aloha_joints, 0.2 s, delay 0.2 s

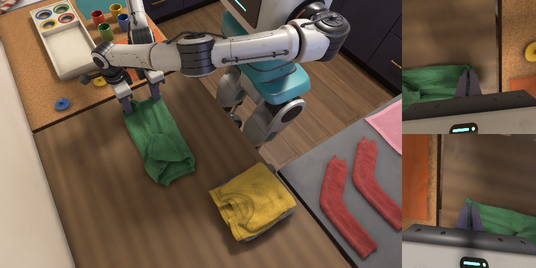R joints 104 16 -125 101 99 -57 73, 419 -67 17, 0 0 -100, -10 100 0, 8. L joints 92 -11 -121 47 -66 69 59, 534 -55 18, 0 0 -100, 10 -100 0, 6. Torso joints 350. Base. Camera 546 589 808, -22 -46 -86, -90 44 -1
[1.605, -0.200, -2.106, 0.819, -1.154, 1.205, 1.027, 0.05, 1.812, 0.276, -2.187, 1.756, 1.726, -1.001, 1.266, 0.06, 0.350, 0.000, 0.000, 0.000]

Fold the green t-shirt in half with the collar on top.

[1.689, -0.132, -2.066, 0.921, -1.134, 1.219, 1.040, 0.03, 1.888, 0.256, -2.148, 1.759, 1.810, -1.075, 1.254, 0.06, 0.351, 0.000, 0.000, 0.000]
